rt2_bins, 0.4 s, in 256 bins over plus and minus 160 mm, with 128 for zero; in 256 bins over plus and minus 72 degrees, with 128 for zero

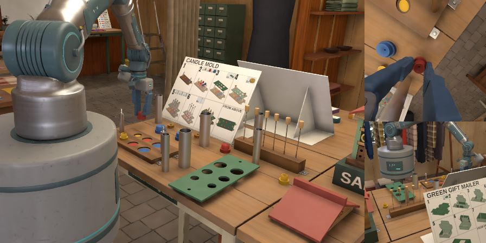R 355 599 64, -1 0 -100, -64 77 0, 27. Base. Camera 60 -791 522, 31 89 -33, 95 -32 3

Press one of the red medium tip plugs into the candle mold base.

0 121 64 147 128 128 128 255 128 128 128
